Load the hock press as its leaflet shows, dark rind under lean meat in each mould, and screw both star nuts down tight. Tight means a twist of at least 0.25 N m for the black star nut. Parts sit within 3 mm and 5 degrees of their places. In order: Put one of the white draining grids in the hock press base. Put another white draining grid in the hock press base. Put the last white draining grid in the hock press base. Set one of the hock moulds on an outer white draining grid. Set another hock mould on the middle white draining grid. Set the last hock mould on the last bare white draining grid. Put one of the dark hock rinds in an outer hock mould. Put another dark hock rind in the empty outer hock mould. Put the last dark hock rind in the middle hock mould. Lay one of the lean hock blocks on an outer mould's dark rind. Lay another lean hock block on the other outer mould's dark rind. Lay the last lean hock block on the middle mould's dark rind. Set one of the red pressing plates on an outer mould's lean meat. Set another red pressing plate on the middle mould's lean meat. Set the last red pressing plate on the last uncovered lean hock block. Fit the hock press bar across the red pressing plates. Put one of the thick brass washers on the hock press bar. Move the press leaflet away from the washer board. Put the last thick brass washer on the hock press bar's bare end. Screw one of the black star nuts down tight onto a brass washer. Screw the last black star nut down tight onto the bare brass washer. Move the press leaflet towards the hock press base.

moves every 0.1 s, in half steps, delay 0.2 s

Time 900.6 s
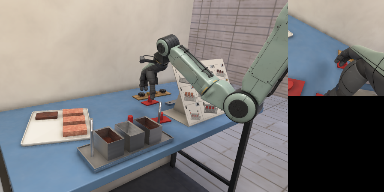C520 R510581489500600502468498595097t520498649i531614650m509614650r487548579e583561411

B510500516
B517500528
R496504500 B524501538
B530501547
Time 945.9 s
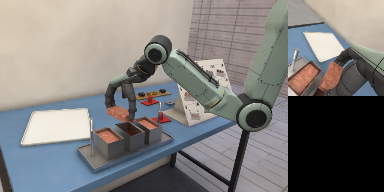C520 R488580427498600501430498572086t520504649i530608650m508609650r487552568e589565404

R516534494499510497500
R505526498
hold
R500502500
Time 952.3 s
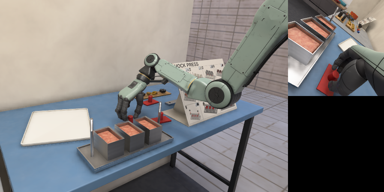C520 R492605469499600499420499440034t520530648i531583650m508583649r487549580e573558430

hold
Rt500501500i500499500m500499500
Rt500504500i500495500m500495500
Rt500508500i500492500m500492500
Ri500493500
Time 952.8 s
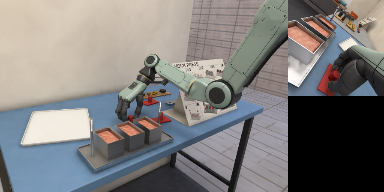C520 R492606469499600500420499440031t520531648i531581650m508581650r487549580e573558430

Rt500507499i500497499m500497499r500500499
Rt501517495i499492497m500493497r500500496
Rt503527491i498487496m499488495
Rt503527490i498486496m499486495r500500496
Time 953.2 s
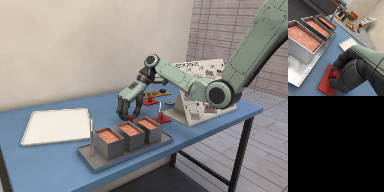C520 R492606469499600500420499440017t520539648i531575649m508575649r487549579e573558430

Rm499486494r500500497
Rt503526490i498485495m500486494r500500497
Rr500500497
R500498500r500501497
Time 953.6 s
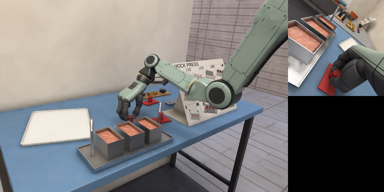C520 R492605468499600500420499440013t520541648i531573649m508574649r487549574e573558430

R500492500
R500476500i497487495r500501497
R500458500t503525491i497487496m499487495r500501497
R499440493500506500500
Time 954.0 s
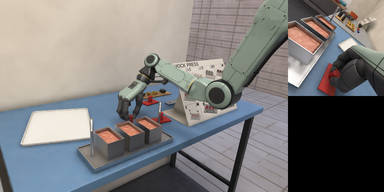C520 R492603469499600500420499441013t520541648i531573649m508574649r487550571e573558430

R496428483498516499500
R493424465498532499500t502523492i498488496m499488495r500501499
R489430448500548500500t502522492m499489495
R490448440500558500500t502520493i498489496
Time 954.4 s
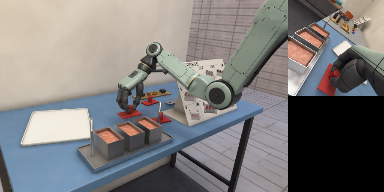C520 R491588465499600499412499452014t520540648i531573650m508573649r487551568e574559428

R494466441500560500500m500490496
R503480445500560500500t502519493i498490496
R512490451499560502500
R520496456499560502500
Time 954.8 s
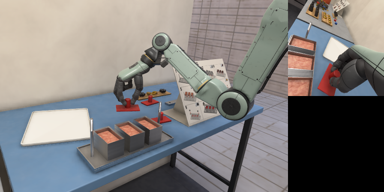C520 R490579452499600500400499496014t520540648i531573650m507573649r487551568e583563415

R530498460500560500500t502522492i498488496m500489495
R538500466500560500500t502524491m500488495
R546502472500558500500i498487496
R549504477500554500500
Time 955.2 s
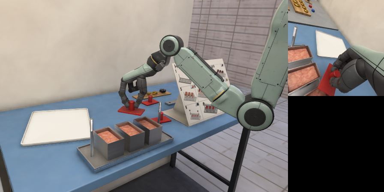C520 R496579443499600501409498541014t520540648i531573649m508573649r487551568e595565406

R546506482498548499500
R540510486498540499500
R534512490499532497500t502522492i498489496m500489495
R522520494499520497500
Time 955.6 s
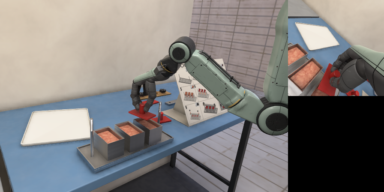C520 R506580439498600501431498572013t519540648i531573650m508573649r487551568e605565402

R510526496499510497500t502521493
R503516499m499490495
R500504500t502520493i498490496
Rm499490496
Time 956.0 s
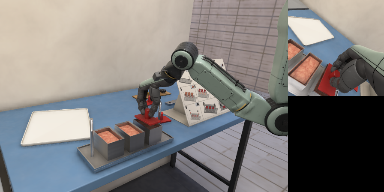C520 R510584438499600500438499579014t519540648i531572649m508573649r487551568e608565402

hold
R501500498t503523491i497489496m500489495
R501504498502504501500t503524491i497488496m500488495
R502508496504508502500t503525491i498487496m500487495
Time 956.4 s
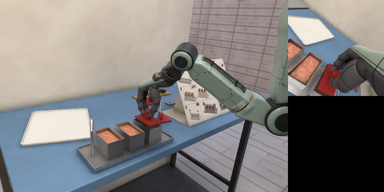C520 R510584438499600500438499579013t519540648i531573649m507573649r487551568e608565402

R502512496t503526490i498486495
R502514501
R501510509t503524491
R500506511t503523492i497488496m499488495
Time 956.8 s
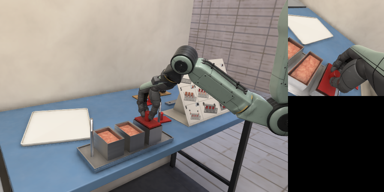C520 R510587438499600502441498581013t520541648i531572649m508573649r487551568e610565402

R492502503t502522492
R488502493t502522493i498490497m500490496
R495504487t503521493
R506504485m500491496
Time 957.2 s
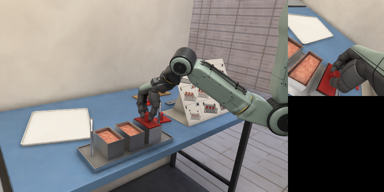C520 R509587438499600502441498581013t519540648i530572649m507573649r487551568e609565402

R513502495t502519494i498490497
R516502504t502518494i498491497m500491496
R503504508t502517495
R491506505t502516495
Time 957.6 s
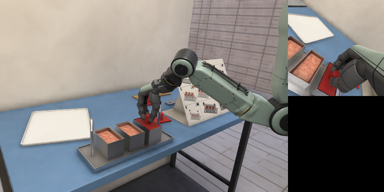C520 R511588437499600502441497581014t520540648i531573650m508573650r487551568e611565402

R492506503t501516495
R497504501m500492497
hold
hold
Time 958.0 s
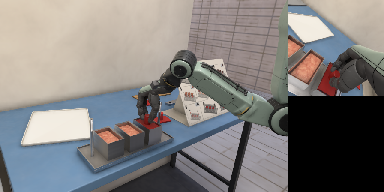C520 R509589438499600502441498581014t520540648i531572650m508573649r487551568e610565402

R500504500t501508498i499496499m500496499
Rt500499500i500499500m500499500
Ri500501500m500501500
hold
Rt500499500i500501500m500501500
Ri500501500m500501500
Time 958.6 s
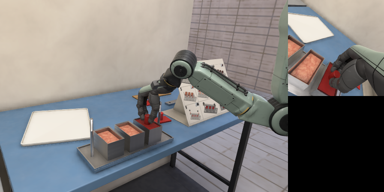C520 R509589438499600502441498581017t520538648i531574650m508574650r487551568e611565402

Rt500496500i500504500m500504500
Ri499505500m500505500
hold
Ri500501500m500501500r500498505
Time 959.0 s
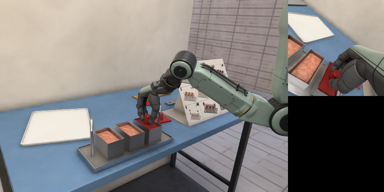C520 R510590438499600502441498581024t520534648i531578650m508578650r487551568e611565402

R500488500r500499506
R500470500r500499506
R496456509r500499507
R493450527500502500500
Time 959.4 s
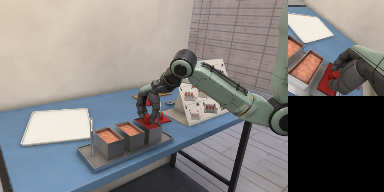C520 R510587438499600502441498581026t520534648i531579650m508579650r487550573e610565402

R488462556501504498500r500499504
R482486584501506498500
R490510602498506499500r500500501
R504524604500506500500
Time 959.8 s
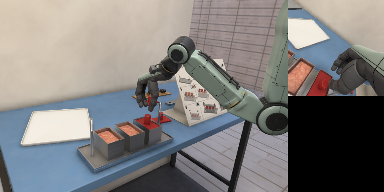C520 R507579449499600502443498582026t520534648i531579650m508579650r487548579e599565404

R526530598502508501500
R551534586502508501500
R564536574502508501500
R570538562502506501500
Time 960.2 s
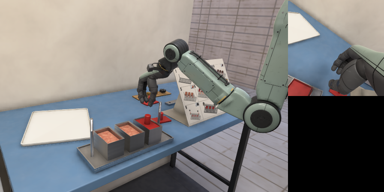C520 R512585471500600500447499585026t520534648i531579650m508579650r487549579e597565405

R563536546502504501500
R548536531503504499500
R528526516
R511512505
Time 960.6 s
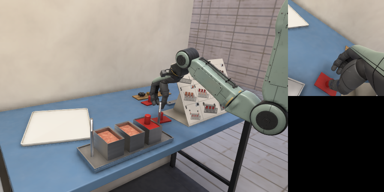C520 R525593482499600501450499587026t520534648i531579650m508579650r487549579e602565401

hold
hold
R500520500t500498500i500502500m500502500
R499538502t500496500i500504500m500504500
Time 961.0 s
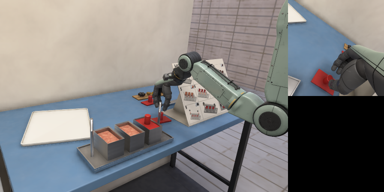C520 R527595482499600501451498587026t520534648i531579650m508579650r487549579e603565400

R499540502t500496500i500504500
R500536500
R501530498
R501520498
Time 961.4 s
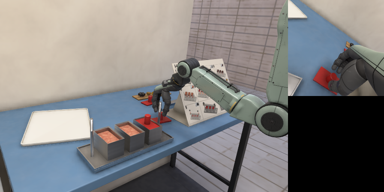C520 R526603483500600501451499587034t519530648i531583650m508583650r487549579e605565398

R500510500
hold
hold
hold
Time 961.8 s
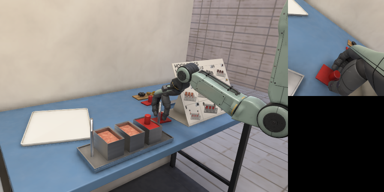C520 R527606483500600502451498587035t519529648i531583650m508583650r487549579e605565398

Rt500504500i500496500m500496500
Rt500507500i500493500m500493500
Rt500510500i500490500m500490500
Rt500504500i500495500m500495500
Rt500503500i500495500m500495500
Rt500504499i499497499m500497499
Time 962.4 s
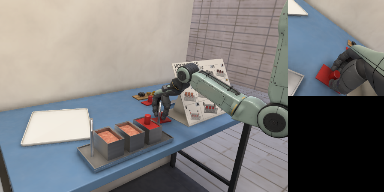C520 R527606483500600502451498587019t519537649i531575650m508575650r487549579e605565398

Rt502516495i498492497m499492496r500500497
Rt503527490i498488495m499488494r500500496
Rt502525491i498489496
Rt501519494i499491497m500491496r500500497
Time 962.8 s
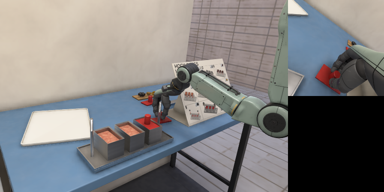C520 R527606483500600502451498587014t520539648i530572649m508573649r487549577e605565398

R500498500i498490497m500490496r500500497
R500494500r500500497
R500484500i498491497m500491496r500501497
R500468500t501518494r500501497
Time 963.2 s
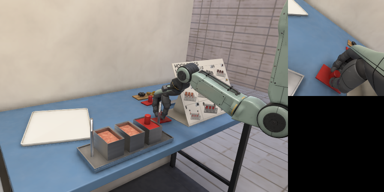C520 R527605483500600502451498587014t520539648i531572650m508573649r487549573e605565398

R496450498500498500500t501517495m500491497r500501497
R489432495500494500500
R474422485500480500500t502520493i498490497m499490496r500501498
R454418470498464499500t502522492i498489496m499489495r500501498
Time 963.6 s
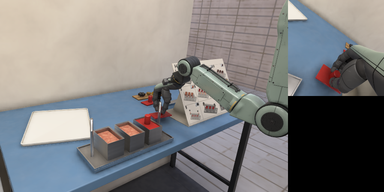C520 R526595482499600502449498586014t519539648i531572649m508573650r487550570e603565400

R439428459498450499500
R431448452500442500500r500501499
R432468446500438500500t502521493
R436482441497438501500
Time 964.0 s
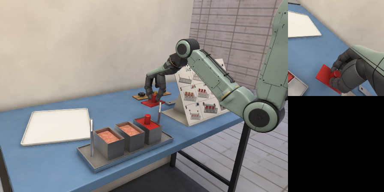C520 R513580474499600502423498563014t520540648i531572649m508573650r487551568e596565407

R444490438497438501500
R452492434497438501500
R458492428497438501500t501520493i499490497
R467492423497438501500
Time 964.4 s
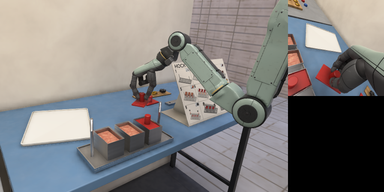C520 R501577460499600501402498521014t520539648i531572649m508573650r487552567e589565412

R473494419497438501500
R481498416498438499500
R486502418500442500500
R491506423497448501500t502518494i498492497m500490496
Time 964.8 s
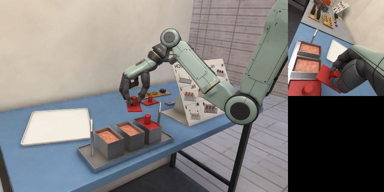C520 R495575442499600501403499474014t519539648i531571650m508573650r487552567e584564414

R495516433497454501500m500491496
R497528445497464501500
R498536462498476499500
R501534483498488499500
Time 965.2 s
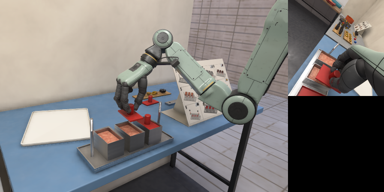C520 R493579428498600501418499443014t519539648i531572649m508573650r487552567e582564413

R500526494
hold
hold
hold
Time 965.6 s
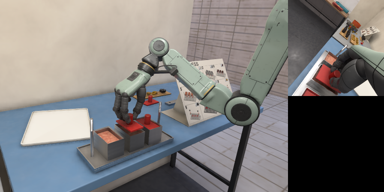C520 R493584425498600500421499439014t519539648i531572649m508573650r487552567e584564412

hold
R500504500500502500500
R501510498500504500500
R501512498
R502512501
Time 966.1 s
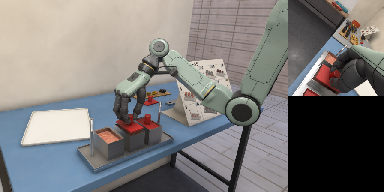C520 R493585425498600500420498440014t519539648i531572649m508573650r487552567e585564411

R501510507
R498506510
R490502502
R488502493
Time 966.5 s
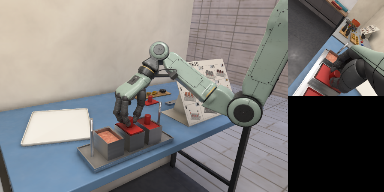C520 R493587426498600499420498440014t519540648i531572649m508573650r487552567e585564411

R495502487t502520494i498490497m499490496
R506504485
R514504493
R516502504
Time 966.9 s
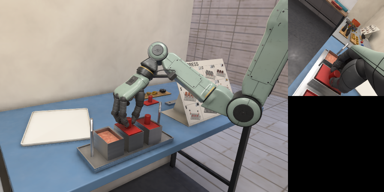C520 R493588424498600500420499440014t519539648i531571650m508573649r487552567e586564411

R503502508t502518494i498492497
R490506504t502517494m500491496
R490506502t501516495
R497504501t501515495i498493497m500492496
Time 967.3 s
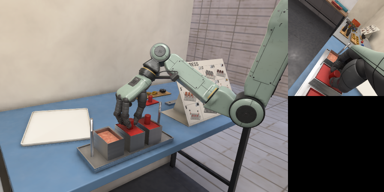C520 R493589425498600500420498440014t519540648i531572650m508573650r487552567e586564411

R500502500t501516495
Ri498492498
Rt502519493i498491497m500490496
R500500500t502521493i498490497m500489496
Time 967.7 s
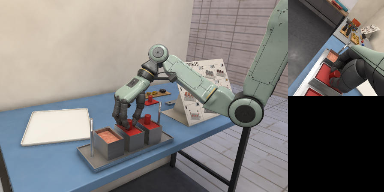C520 R493590425498600500420498440014t519539648i531572649m508573649r487552567e586564411

Rt502516495i499492498m500492497
Rt500505499i500497499m500497499
Rt500499500i500501500m500500499
Rm500501500
Rt500499500i499501500m500501500
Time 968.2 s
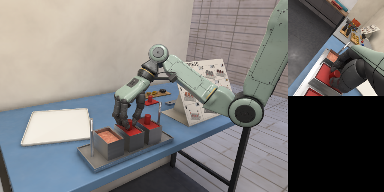C520 R493590425498600500420498440015t519539648i531572650m508573650r487552567e586564411

Ri500501500m500501500
Rt500497500i500503500m500503500
Rt500496500i500504500m500504500
Rm500504500
Rt500499500i500502500m500502500r500498504
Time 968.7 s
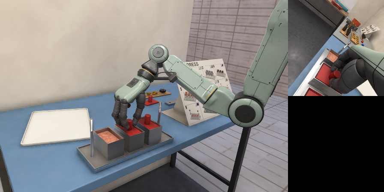C520 R493590425498600500420498440023t519535648i531576650m508577650r487552567e586564411

R500498500i500501500r500499506
R500482500i500501500r500499506
R501464503500502500500t500499500r500499507
R502452512501510498500r500499506
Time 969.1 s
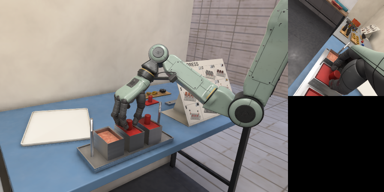C520 R493588425498600500420498440026t519534648i531578650m508579650r487550573e586564411

R504448526501520498500r500499505
R509460547500534500500
R512480564498548499500
R516496572500554500500
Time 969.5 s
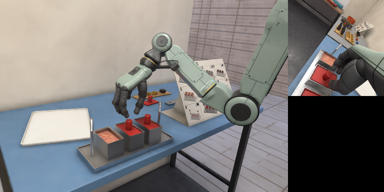C520 R494578431498600500411499454027t519533648i531579650m508579650r487549579e584564413

R514504575502558501500
R514512575501558498500
R514512575503558499500
R516514576502560501500
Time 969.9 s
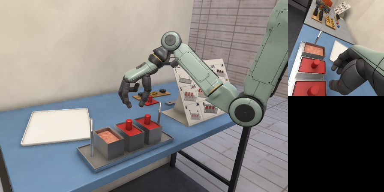C520 R497578447499600499400499495027t519533648i531579650m508579650r487549580e588565411

R516514576502560501500
R515514578503558499500
R514514575503558499500
R514514575503558499500
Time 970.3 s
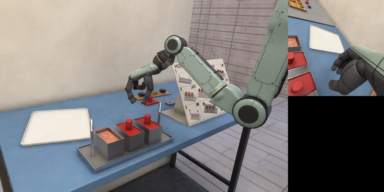C520 R501581464499600500408499540027t519533648i531579650m508579650r487549580e591565411

R514514575503558499500
R515514578504560500500
R515514578503560499500
R513514577503558499500
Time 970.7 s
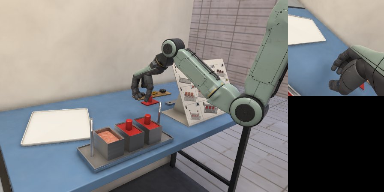C520 R504584481499600500435499576027t519533648i531579650m508579650r487549580e588564413

R514514575503558499500
R514514575503558499500
R514514575503558499500
R514514575503560499500
